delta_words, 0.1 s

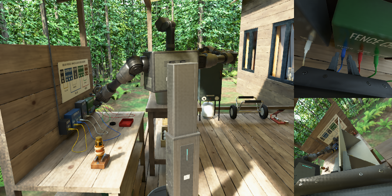R 307 107 2037, -95 29 -6, 10 50 86, 3. L -522 534 1876, -54 84 4, 8 0 100, 25. Base. Camera 1471, -1 23 97, 100 3 0

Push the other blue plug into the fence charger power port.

R right 1 up 1 near 1 tipleft 1 close 3 L right 26 up 28 near 4 cw 1 B500500500
